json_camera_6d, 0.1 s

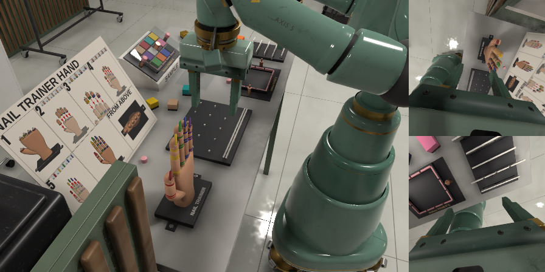R 307 -365 1294, -1 75 66, 49 -58 65, 110. L 18 -59 619, -1 75 67, -94 -23 24, 60. Base. Camera 693, 1 -75 -67
{"right": {"position": [0.307, -0.365, 1.294], "rotation": [-0.872, -0.330, 0.361, 0.489, -0.577, 0.654], "gripper": 0.110}, "left": {"position": [0.018, -0.059, 0.619], "rotation": [-0.330, 0.625, -0.707, -0.944, -0.228, 0.239], "gripper": 0.060}, "base": [0.000, 0.000, 0.000]}

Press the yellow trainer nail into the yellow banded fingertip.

{"right": {"position": [0.307, -0.365, 1.294], "rotation": [-0.872, -0.331, 0.361, 0.489, -0.578, 0.654], "gripper": 0.110}, "left": {"position": [0.037, -0.062, 0.617], "rotation": [-0.330, 0.629, -0.704, -0.944, -0.220, 0.246], "gripper": 0.060}, "base": [0.000, 0.000, 0.000]}
